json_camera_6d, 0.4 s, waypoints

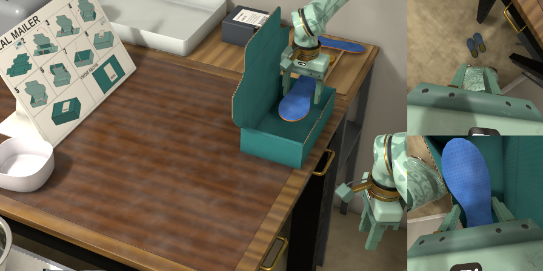R 250 -105 1698, 1 78 63, -90 -27 35, 72. L 325 197 1317, -8 78 62, -7 -63 77, 38. Base. Camera 1101, -1 -78 -63
{"right": {"position": [0.250, -0.105, 1.698], "rotation": [-0.435, 0.567, -0.699, -0.900, -0.265, 0.345], "gripper": 0.072}, "left": {"position": [0.325, 0.197, 1.317], "rotation": [-0.995, -0.020, -0.103, -0.068, -0.628, 0.775], "gripper": 0.038}, "base": [0.000, 0.000, 0.000]}

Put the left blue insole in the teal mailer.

{"right": {"position": [0.230, -0.096, 1.690], "rotation": [-0.442, 0.560, -0.700, -0.897, -0.276, 0.345], "gripper": 0.062}, "left": {"position": [0.325, 0.197, 1.317], "rotation": [-0.995, -0.020, -0.103, -0.068, -0.629, 0.774], "gripper": 0.038}, "base": [0.000, 0.000, 0.000]}
